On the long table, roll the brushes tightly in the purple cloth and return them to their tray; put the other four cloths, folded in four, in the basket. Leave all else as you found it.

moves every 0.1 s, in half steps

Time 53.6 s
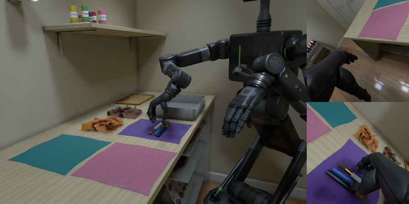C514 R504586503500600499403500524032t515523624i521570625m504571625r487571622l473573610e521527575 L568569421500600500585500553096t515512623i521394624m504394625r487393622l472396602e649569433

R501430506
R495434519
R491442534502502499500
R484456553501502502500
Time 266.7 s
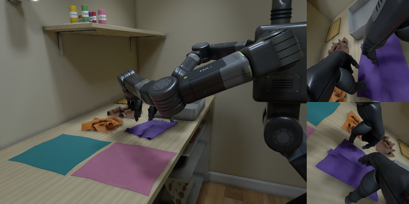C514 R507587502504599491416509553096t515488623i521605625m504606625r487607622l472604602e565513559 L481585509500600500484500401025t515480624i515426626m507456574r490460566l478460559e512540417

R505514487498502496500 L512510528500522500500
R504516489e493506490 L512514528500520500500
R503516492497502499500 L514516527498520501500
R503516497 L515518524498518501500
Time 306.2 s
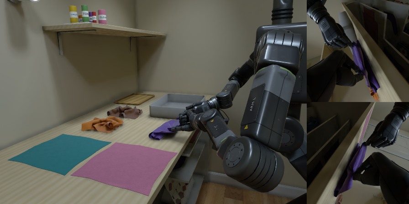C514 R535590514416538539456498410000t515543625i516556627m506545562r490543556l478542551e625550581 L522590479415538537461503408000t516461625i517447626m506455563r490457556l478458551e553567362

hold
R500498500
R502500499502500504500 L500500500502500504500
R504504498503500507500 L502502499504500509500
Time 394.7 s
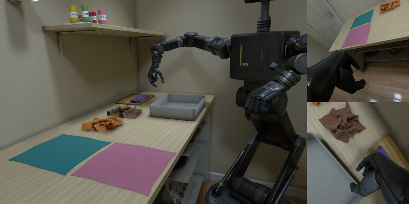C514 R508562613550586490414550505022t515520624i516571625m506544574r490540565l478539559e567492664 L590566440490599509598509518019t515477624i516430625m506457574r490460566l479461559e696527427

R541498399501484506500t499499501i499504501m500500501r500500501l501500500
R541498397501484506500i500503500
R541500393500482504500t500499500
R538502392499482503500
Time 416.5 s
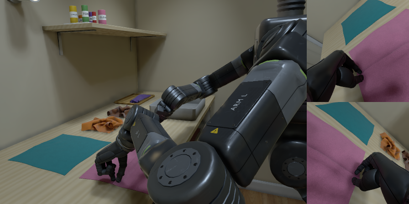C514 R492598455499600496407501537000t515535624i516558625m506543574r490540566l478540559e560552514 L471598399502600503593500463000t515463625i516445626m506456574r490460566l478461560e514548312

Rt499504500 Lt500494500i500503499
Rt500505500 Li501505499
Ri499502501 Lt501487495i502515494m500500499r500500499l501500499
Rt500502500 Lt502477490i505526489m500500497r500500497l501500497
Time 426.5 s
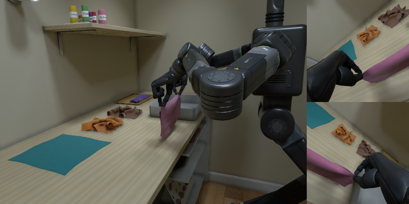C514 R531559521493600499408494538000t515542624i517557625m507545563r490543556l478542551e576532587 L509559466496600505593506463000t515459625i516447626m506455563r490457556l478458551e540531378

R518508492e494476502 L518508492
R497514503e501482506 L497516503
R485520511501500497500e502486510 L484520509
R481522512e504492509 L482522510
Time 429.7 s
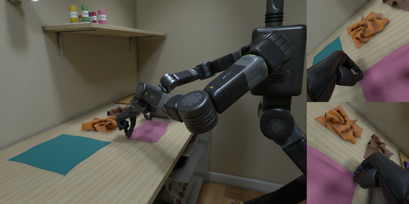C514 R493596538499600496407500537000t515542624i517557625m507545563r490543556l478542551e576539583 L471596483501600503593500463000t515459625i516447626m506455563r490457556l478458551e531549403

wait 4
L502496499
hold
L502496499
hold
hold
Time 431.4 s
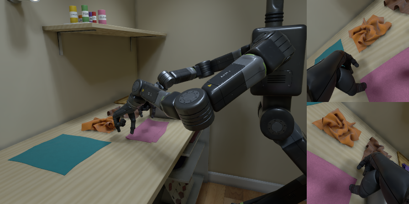C514 R490592539499600496407500536031t515515624i515579625m506544573r490541564l478540557e575537583 L467592484501600503592500461032t515485624i515421626m506457574r490459563l478461558e530547405

R501468502500478500500r500500502e503476518 L513466499498522501500r500500502
R502476499500476500500l500500501 L515474500498522501500r500500502
R501482497498474501500t500500501r500499501 L518482501496524502500
R500486496498474501500 L519484503497526503500
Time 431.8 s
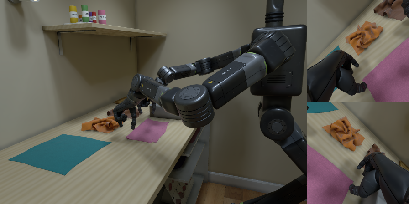C514 R490587539500600496402500520032t515515624i515579625m507544574r490541566l478540559e576533586 L470587484501600501584500446031t515485624i515421626m506457574r490459565l479461559e529544402

R500488496498474501500l501499501 L520486500499528503500e501484482
R502488495498472501500 L522488501499528503500e501484482
R503488497498470501500 L524490500499530503500
R502490495498470501500 L528492503498532501500
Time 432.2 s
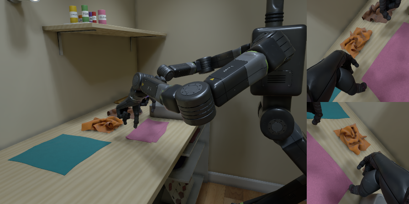C514 R489585538500600495400500503031t515515625i515579625m507544574r490540566l479539560e577532589 L473585484499600500574501433031t515485624i515421626m506457574r490459565l479461559e530541398

R501490493497468499500 L527490501498532501500
R501490493497466499500 L527490501499534503500
R501490493498464501500 L529490501499536503500
R501492493498464501500 L531492502499536503500
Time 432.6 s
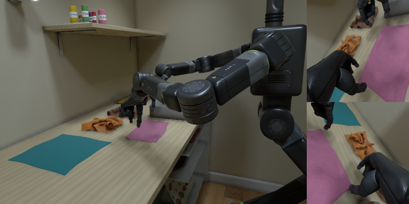C514 R489584536502600494402501480031t515515625i515579625m507544574r490540566l479539560e577531589 L478584484497600499556501417031t515485624i515421626m506457574r490459565l479461559e530539395

R500492491498464501500 L529492503499536503500
R500492489497464499500 L529492503497536503500
R499492487497464499500e487494486 L530492504497536503500
R500494485497462499500 L533492505499536503500
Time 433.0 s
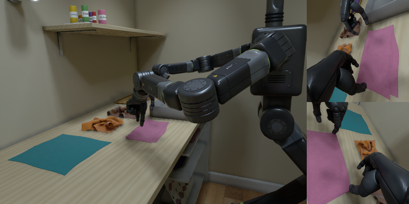C514 R489583534504600493412500453031t515515625i515579625m507544574r490540566l479539560e576530588 L485582485494600499530501405031t515485624i515421626m506457574r490459565l479461559e530538394

R499496483500464500500 L533494510498536501500
R498498481500464500500 L533498512498536501500
R497498477500466500500 L533500516499534503500
R495500474497468499500 L533500521499532503500
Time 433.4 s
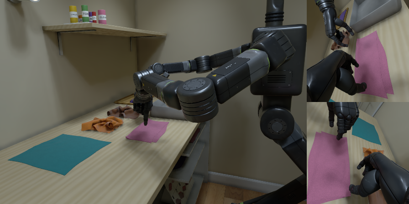C514 R488582530506600494426500432031t515515625i515579625m507544574r490540566l479539560e572531582 L491582487493600500506500400031t515485624i515421626m506457574r490459565l479461559e530538395

R494504466499470498500 L536502528499530503500
R490506461500472500500 L536506532499528503500
R491506458500472500500 L535508535499528503500
R491506458500474500500 L535508535499526503500
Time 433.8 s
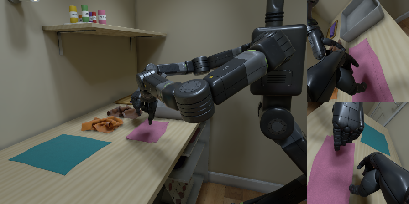C514 R486584522508600495442500419031t515515625i515579625m507544574r490540566l479539560e566532572 L497584493491600501485499401031t515485624i515421626m506457574r490459565l479461559e528540400

R491508458502474499500 L532506534499526503500
R490508461502476499500 L531506532499524503500
R490506463500478500500e469480428 L531506530498522501500
R492504466500480500500e473476427 L530506529498520501500
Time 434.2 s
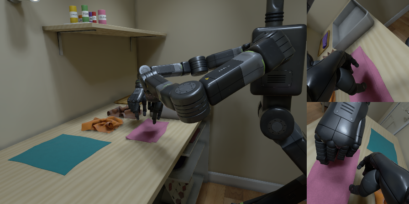C514 R484586514510599497457501410031t515515625i515579625m507544574r490540566l479539560e561530558 L503585499490599501468498405031t515485624i515421626m506457574r490459566l479461559e527542406

R495500478500486500500e482482444 L520504520500514500500
hold
hold
R505498502
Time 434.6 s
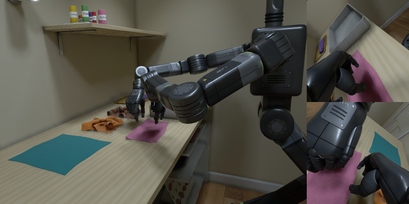C514 R482586511510599497463501407031t515515625i515579625m507544574r490540566l479539560e558527552 L505586502490599502462498407031t515485624i515421626m506457574r490459566l479461559e526543408

hold
hold
R497516499500494500500 L499518507501494502500e501502502
R496524500500492500500 L497536512501490502500
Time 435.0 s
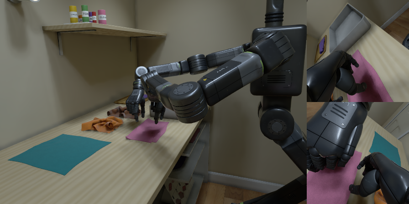C514 R482588511510599497464501407031t515515625i515579625m507544574r490540566l479539560e558527549 L505587502489599502464498407031t515485624i515421626m506457574r490459566l479461559e526543408

R501518497 L498532510500492500500
Re497494468
R504498505
hold
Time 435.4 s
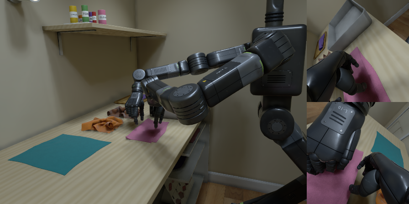C514 R482590511510599497466501406031t515515625i515579625m507544574r490540566l479539560e557526539 L504592503490599502467498406031t515485624i515421626m506457574r490459566l479461559e526544409

L503498501
Rt500505500i501495500 Lt500495500i500506500
hold
Rt500505500i500495500 Lt500495500i500506500
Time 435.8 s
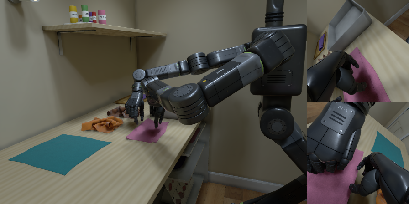C514 R482590511510599498466501406026t515518625i515575625m507544574r490540566l479539560e557526539 L505592503490599502467498406026t515482625i515425626m506457574r490459566l479461559e526544409

Rt500505500i500496500 Lt500495500i500506500
Rt500504500i500496500 Lt500496500i500506500
Rt500505500i500496500 Lt500496500i500507500
Rt500505500i500496500 Lt500495500i500507500
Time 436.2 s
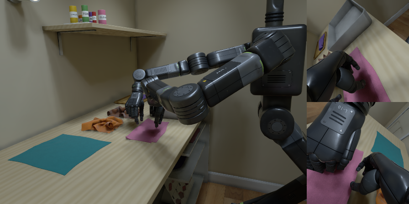C514 R482590511510599498466501406019t515523625i515570625m507544574r490540566l479539560e557526539 L505592503490599502467498406018t515477625i515432626m506457574r490459566l479461559e526544409

Rt500505500i500496500 Lt500495500i500507500
Rt500505499i500496500 Lt500495500i501507500
Rt500505499i500496500 Lt500495500i501507500
Rt500504500i500496500 Lt500495500i501507500
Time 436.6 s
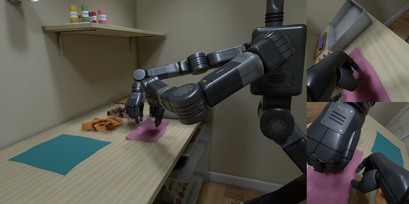C514 R482590511510599498466501406010t516530624i515566625m507544574r490540566l479539560e557526539 L505592503490599502467498406007t515471625i516441626m506457574r490459566l479461559e526544409

Ri500496500 Lt500495500i501507500
Rt499503500i500496500 Lt499495500i500506499
Rt499504500i500495500 Lt499494500
Rt499505500i500495500 Lt500494500
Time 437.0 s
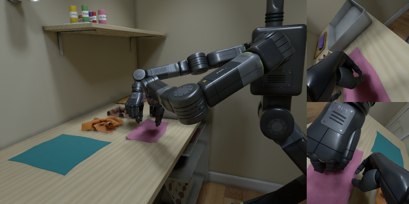C514 R482590511510599498466501406005t515533624i516561625m507544574r490540566l479539560e557526539 L505592503490599502467498406000t515466625i517448626m506457574r490459566l479461559e526544409

Rt500504500i500495500 Lt500494500i500501500
Rt500505500i500495500 Lt500494500
Rt500505500i500495500 Lt500492497i501508497m500500499
Rt500505500i501495500 Lt502483493i503518493m500500497r500500498l500500498
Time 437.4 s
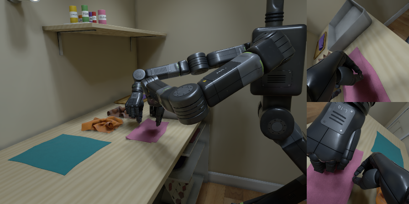C514 R482590511510599498466501406000t515539625i516555626m507544574r490540566l479539560e557526539 L505592503490599502467498406000t515460625i517448626m506457574r490459566l479461559e526544409

Rt501503499i501496499 Lt501491496i502510496r500500497l501500497
Rt501512496i502487495m500500498r500500498l500500498 Lt501495499i500505499m500500497
Rt501514495i502485494m500500497r500500497l501500497 Lt501498500i499499500m500500497r500500497l500500498
Rt501505499i501495499m500500497r500500497 Lt501497499m500500499r500500499
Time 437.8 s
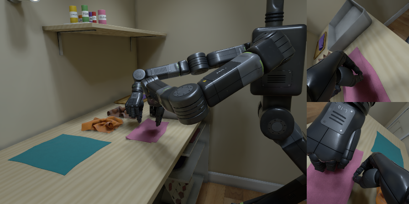C514 R482590511510599498466501406000t515542624i517551625m507544572r490540564l479539558e557526539 L505592503490599502467498406000t514462625i517451625m506457570r490459562l479461556e526544409

Rt501504499m500500497r500500497l501500497 Lt500497499i500497501m500500502r500500501l500500501
Ri501496499m500500497r500500497 Lt500497499m500500503r500500503l500500503
Ri501495498m500500497r500501498l500501498 Lt500495499i500501500m500500503
Lt501488496i501509496m500499500r500500501l500500501
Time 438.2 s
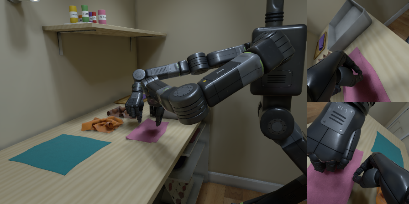C514 R482590511510599498466501406000t515541625i517552626m507544569r490540561l479539555e557526539 L505592503490599502467498406000t514460625i517448626m506457572r490460564l479461558e526544409

Rl500501500 Lt503479491i504520491m500500497r500500498l500500498
Lt502487495i502512495r500500497l501499497
Ri501496499 Lt501496499i501503499m500500497
Rt501504498 Lm500500497r500500497l501499498
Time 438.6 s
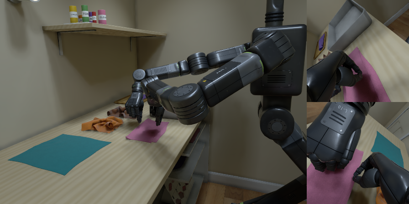C514 R482590511510599498466501406000t515541625i517552626m507544568r490541561l479540555e557526539 L505592503490599502467498406000t513458624i517449625m506457570r490460562l479460556e526544409

Lt502497499i501503499m500500497r500499498l500500498
Rt500503498 Lm500500499
hold
Lt501496498l500500501
Lm500500501
Lr499500501
hold
Lt500497499
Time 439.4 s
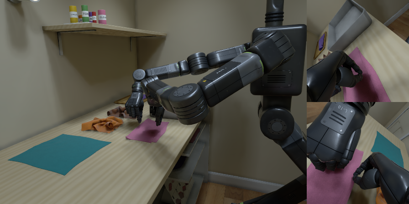C514 R482590511510599498466501406000t515540624i517552626m507544568r490541561l479540555e557526539 L505592503490599502467498406000t514459624i518448626m506456568r490459561l478460555e526544409

Li500503499
Lt501497499
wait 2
R504498500501500502500t500501500i500499500m500500501e501508522 Lt501499499i501500500
Rt500490501i499511502m500500503r500500502l500500502e506514539 L503500501501498502500t500511501i499488502m500500503r500500502l500500502
R507502501502500504500t500477500i498521501m499500505r500499503l500500503 L503500501500498504500t500523501i498476502m500500505r501502503
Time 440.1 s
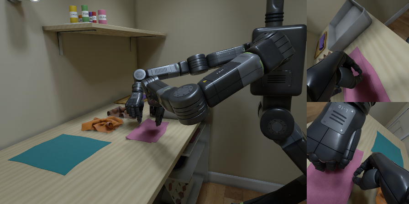C514 R482590511510600498466502406000t515535624i517556627m507544570r490541562l479540556e557527543 L505592503489599502468498405001t514465624i517442627m506456570r490459562l478460556e527544409

R504502500t500475500i498526500m499500505r500499503 L503500501500500504500t500526501i497474500m500500506r500502504
R504500500502500504500i498522499r500500502l500500502 L502500499502500506500t501517499m500500502r500501503l500500502
R504500498502502506500t500493500i499510498r500500502 L504502498502500506500m500500501
R504502498502502506500l500499501 L504502498502500506500t500501500i500498499r500499501
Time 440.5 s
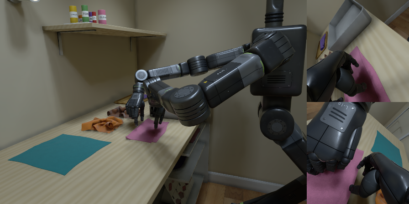C514 R482591511506600500465502406033t515514624i515580626m506544574r490540565l478540558e558529549 L505592503485599503468498405033t515486624i515420626m506456574r490460565l478460558e527545408

R504502500501500506500i500499499 L503502501i500500499m500500501l501501501
R504502500500500504500i500499500 L503502501502500504500
R503502501502502504500t500501500l501500501 L503502501502500506500i500501500
R504500498502500504500i500499500 L503500501502500506500
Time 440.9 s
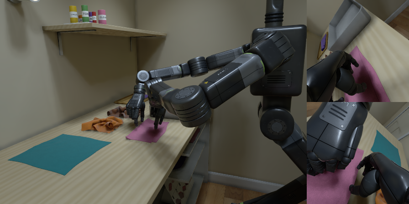C514 R482592511503600501464502407032t515515624i515579626m506544574r490540566l479539559e559531552 L505593503482598504468498405032t515486624i515421625m506456574r490460566l479461559e528545407

R504500498502500506500 L502500499500500504500
L503500501500500504500t501499500i500501500
R503500501 L503500501
R503500501501500502500 L503500501501500502500t500499500
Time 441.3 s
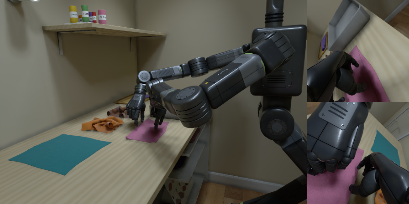C514 R482593510501600502464502407031t515515624i515579626m506544574r490540566l479539560e560531554 L504594503480598505468498405031t515485624i515422626m506456574r490460566l479461559e528546406

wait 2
L503496501
hold
R503502501498500501500 L503502501
R503514501496500502500 L502510499502500499500
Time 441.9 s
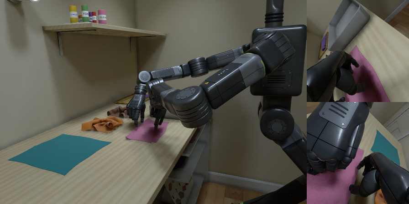C514 R482593510501600502464502407031t515515624i515579626m506544574r490540566l479539560e560532554 L505594503480598505468498405031t515485624i515422626m506456574r490460566l479461559e528546406

R504522500 L502516499504500498500
R504522500 L502516499
R503516501 L503516501
R503512501 L503514503
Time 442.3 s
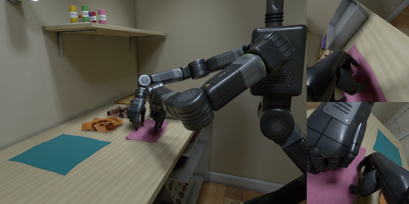C514 R482598510500600500464500407031t515515624i515579626m506544574r490540566l479539560e560534552 L504598503481598507468500405031t515485624i515422626m506456574r490460566l479461559e529547406

R503508503 L503510503
hold
Lt501499500
Rt501501500i500499500 Li500499500
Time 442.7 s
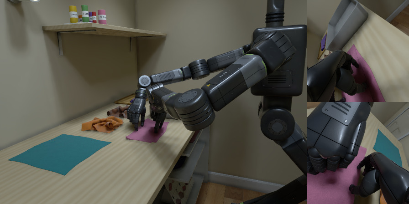C514 R482598510500600500464500407031t515515624i515579625m506544574r490540566l479539560e560534552 L505598503480598507468500405031t514486624i515423625m506456574r490460566l479461559e529548406

hold
Rt501503500i500497500 L502506499t501497500i500502500
Rt500505500i500495500 Lt501495500i500505500
hold
Ri500495500 Lt500495500i500505500
Rt500504500i500494500 Lt500495500i500505500
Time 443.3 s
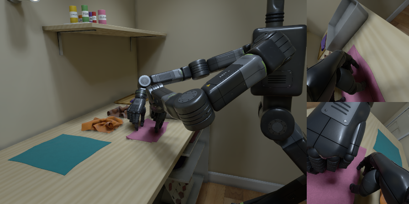C514 R482598510500600500464500407027t514518624i515576626m506544574r490540566l479539560e560534552 L505598504480598507468500405026t514482624i514425625m506457574r490460566l479461559e529548406

Rt500504500 Li500505500
Rt500505500i500494500 Lt501495500i501506500
Ri500494500 Lt501495500i501506500
Rt500505500i500493500 Lt501495500i501506500
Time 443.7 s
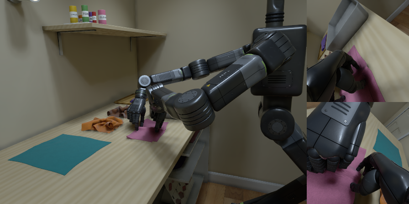C514 R482598510500600500464500407022t514521625i515571626m506544574r490540566l479539560e560534552 L505598504480598507468501405020t515477625i515429626m506457574r490460566l479461559e529548406

Rt501505500i501493500 Lt500495500i500506500
Rt501505500i501492500 Lt500495500i500507500
Rt501505500i501492500 Lt500495500i500507500
Rt500505500i500492500 Lt500495500i501508500
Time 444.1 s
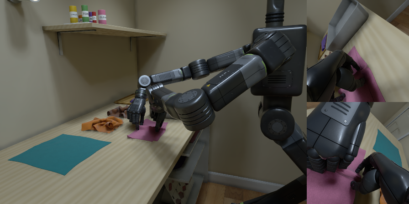C514 R481598510500600500464500407014t515525625i515564626m506544574r490540566l479539560e560534552 L505598504480598508468501405012t515472625i515433626m506457574r490460566l479461559e530548406

Rt500506500i500491499 Lt500495500i501509499
Rt500506500i501491499 Lt500495500i501510499
Rt500506499i501492499 Lt500495500i501509499
Rt500507500i501494500 Lt500495500i501507500
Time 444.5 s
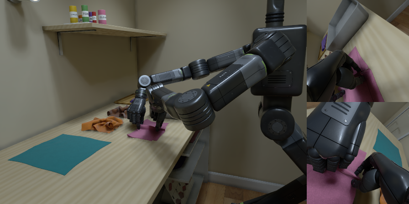C514 R482598510500600500464500407005t515530625i516556626m506544574r490540566l479539560e560534552 L505598504480598508468501405002t515466625i516441626m506456574r490460566l479461559e529548406

Ri501494499 Lt500494500i501508500
Rt500506500i501493499 Lt500494500i500503499
Rt500504499i500496499 Lt501493499
R503508501t501514495i502487495m500500499r500501499l500500499 Lt501492499i500501499
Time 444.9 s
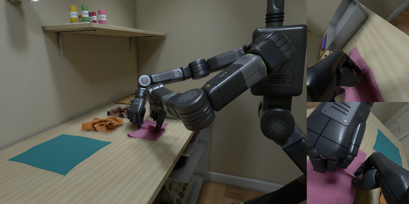C514 R482598510500600501464501407000t515533625i517552626m506544574r490540566l479539560e560534552 L505598504480598507468501405000t514462625i516444627m506457574r490460566l479461559e529548406

Rt502525491i504477490m501500497r500500497l500500497 Lt501491498i501509498
Rt503531487i506471485 Lt503482493i504521492m500500497r500500498l500500499
Rm500500497r500500497l501500497 Lt504473487i506530486r500500497l500500497
Rt503530487m500500497r500500497 Lt505470485i507533483m500500497l501500497
